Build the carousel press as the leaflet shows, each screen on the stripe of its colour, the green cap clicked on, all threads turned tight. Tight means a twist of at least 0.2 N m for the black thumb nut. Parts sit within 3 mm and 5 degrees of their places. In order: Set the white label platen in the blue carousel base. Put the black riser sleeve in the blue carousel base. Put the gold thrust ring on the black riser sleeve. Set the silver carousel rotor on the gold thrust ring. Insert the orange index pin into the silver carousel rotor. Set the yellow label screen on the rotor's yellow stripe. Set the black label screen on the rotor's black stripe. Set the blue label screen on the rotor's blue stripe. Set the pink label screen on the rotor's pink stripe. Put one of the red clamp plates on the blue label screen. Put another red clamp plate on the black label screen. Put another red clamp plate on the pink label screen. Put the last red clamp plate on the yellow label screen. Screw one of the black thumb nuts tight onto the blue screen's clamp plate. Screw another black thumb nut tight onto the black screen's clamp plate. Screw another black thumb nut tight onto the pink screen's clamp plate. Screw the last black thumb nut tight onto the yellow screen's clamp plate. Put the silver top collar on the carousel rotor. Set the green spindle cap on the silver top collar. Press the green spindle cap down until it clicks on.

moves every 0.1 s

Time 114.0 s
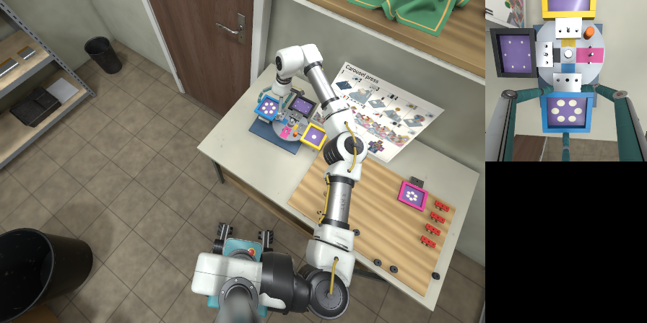C570 R534712394500600500413501452097t500466699i533520700m421545699e572648312

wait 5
Rt500516497m517487504
hold
R499498498
hold
hold
hold
R500499498498500502500
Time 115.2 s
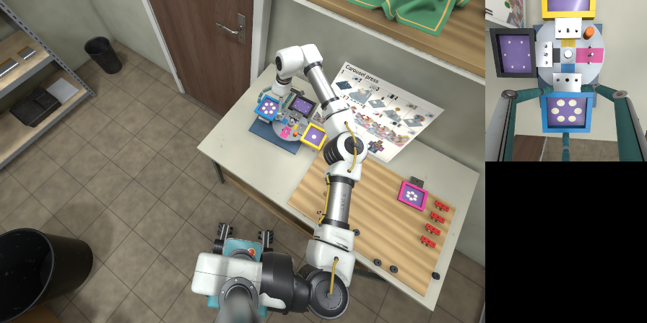C570 R534712394500600500413501451097t500465699i533520700m421545698e572648312

R500500497496500504500
R500502497
R499503498
R499504498
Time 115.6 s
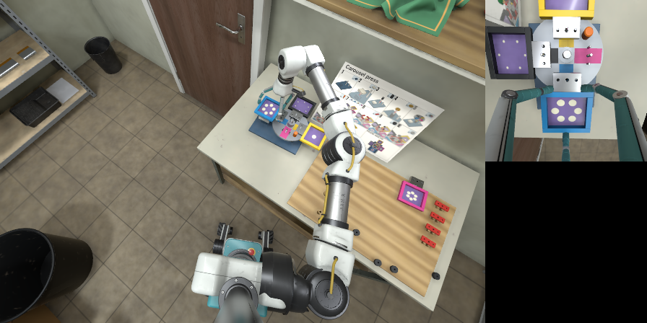C570 R534713393497600497413496452097t500465700i533520700m421545698e571649313

R499504499
R499505499
R499505499
R499505498i486486496
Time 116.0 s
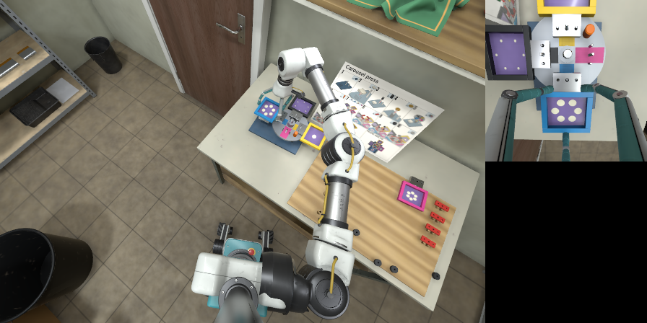C570 R534715393497600497413496451097t500465700i533520700m421545699e572650313

R499504498
R499505498
R499505498
R499506498
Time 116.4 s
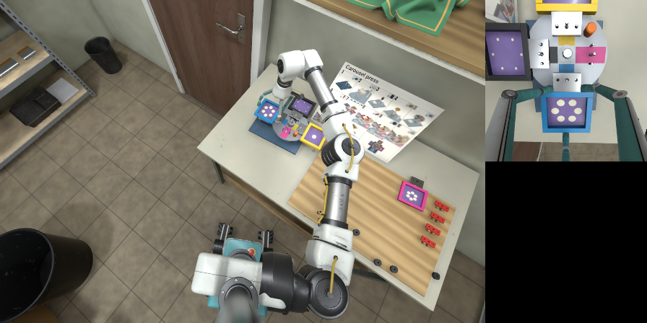C570 R534718393497600497413496451097t500465700i533520700m421545698e572652313

R499505498
R499505498
R499505498
hold
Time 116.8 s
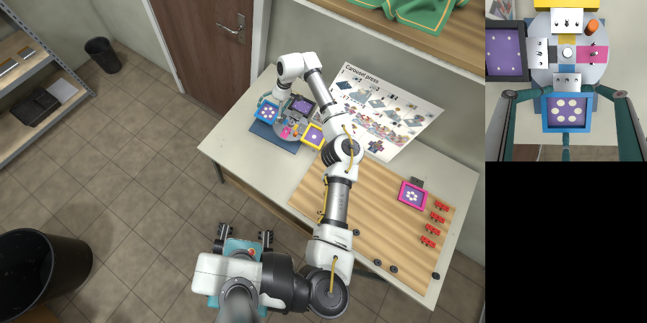C570 R534720393497600497413496451097t500465700i533520700m421545698e572653313

hold
hold
hold
Rt500491500i508504500m501499501
Rt500490501i509505501m503498502
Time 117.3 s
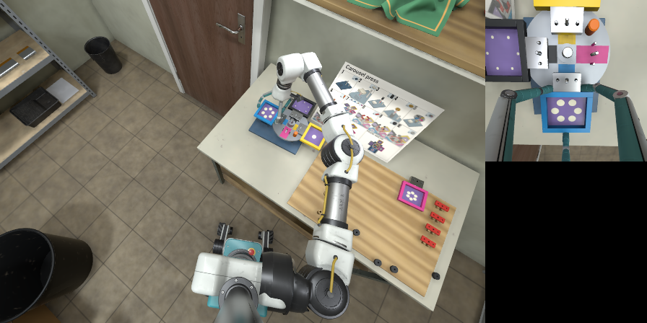C570 R534720393497600497413496451102t500462700i536520700m420545699e572653313

Rt500490501
R499499499t500493500i504503500m503499502
Rt500499499i499500499
Rt500502499i498499499m502500501
